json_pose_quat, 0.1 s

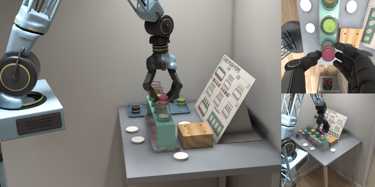R 587 22 218, 3 -1 -100, 96 -27 3, 38, tips 0 -31 176, 30 27 178, 0 30 179, -30 27 178. Base. Camera -34 -1367 761, 34 88 -33, 93 -37 -4
{"arm": {"position": [0.587, 0.022, 0.218], "rotation": [0.013, 0.798, 0.603, 0.008], "gripper": 0.038, "thumb": [0.000, -0.031, 0.176], "index": [0.030, 0.027, 0.178], "middle": [0.000, 0.030, 0.179], "ring": [-0.030, 0.027, 0.178]}, "base": [0.000, 0.000, 0.000]}

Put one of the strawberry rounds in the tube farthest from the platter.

{"arm": {"position": [0.587, 0.021, 0.218], "gripper": 0.041, "thumb": [0.000, -0.034, 0.176], "index": [0.030, 0.030, 0.178], "middle": [0.000, 0.032, 0.179], "ring": [-0.030, 0.030, 0.178]}}
